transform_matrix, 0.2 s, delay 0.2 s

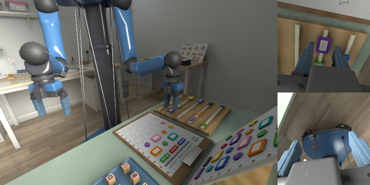R 500 -27 117, 0 0 -100, 0 -100 0, 94. L 347 457 52, 0 0 -100, -71 -71 0, 38. Base. Camera 936 339 362, -93 -6 -37, -5 100 -5
right matrix: 1.000 0.000 0.000 0.500 0.000 -1.000 0.000 -0.027 0.000 0.000 -1.000 0.117; gripper: 0.094
left matrix: 0.708 -0.706 0.000 0.347 -0.706 -0.708 0.001 0.457 -0.001 -0.001 -1.000 0.052; gripper: 0.038
base: 0.000 0.000 0.000

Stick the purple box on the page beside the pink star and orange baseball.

left matrix: 0.708 -0.706 -0.002 0.347 -0.706 -0.708 0.001 0.457 -0.002 0.000 -1.000 0.031
